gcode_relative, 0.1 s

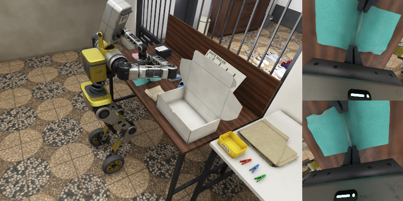R 374 -2 820, 0 16 -99, 100 -2 0, 2. L 377 104 819, 0 -16 -99, -100 2 0, 3. Base. Camera -437 -1236 1824, 44 63 -64, 86 -51 8

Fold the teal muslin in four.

T1 G91 G1 X1.3 Y0.1 Z9.6 A0.0 B0.0 C0.0 S0.0
T2 G91 G1 X2.3 Y-0.7 Z9.8 A0.0 B0.0 C0.0 S0.0
